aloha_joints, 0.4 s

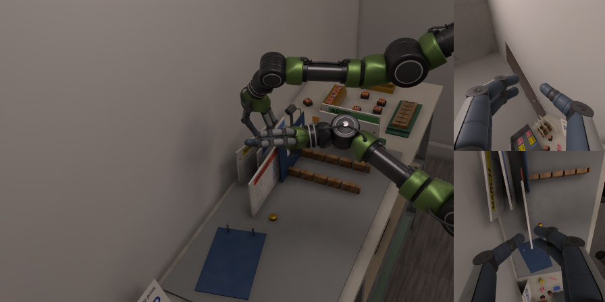R joints -25 51 44 -16 -63 -152, 731 61 273, -8 0 -100, -100 -1 8, 15, tips 0 -16 146, 12 16 147, -12 16 147. L joints -14 0 108 -68 -50 110, 600 300 457, 44 81 38, 81 -17 -56, 33, tips 0 26 145, 12 -25 147, -12 -25 147. Torso joints 816. Base. Camera 83 1153 1243, 45 -63 -63, -85 -51 -10
[-0.247, -0.002, 1.887, -1.194, -0.867, 1.914, 0.26, 0.000, 0.026, 0.145, 0.012, -0.025, 0.147, -0.012, -0.025, 0.147, -0.440, 0.886, 0.773, -0.276, -1.102, -2.655, 0.12, 0.000, -0.016, 0.146, 0.012, 0.016, 0.147, -0.012, 0.016, 0.147, 0.816, 0.000, 0.000, 0.000]

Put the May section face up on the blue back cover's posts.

[-0.244, -0.006, 1.893, -1.191, -0.865, 1.913, 0.27, 0.000, 0.026, 0.146, 0.012, -0.025, 0.147, -0.012, -0.025, 0.147, -0.444, 0.884, 0.779, -0.278, -1.105, -2.652, 0.12, 0.000, -0.017, 0.146, 0.012, 0.016, 0.147, -0.012, 0.016, 0.147, 0.816, 0.036, -0.092, 0.037]
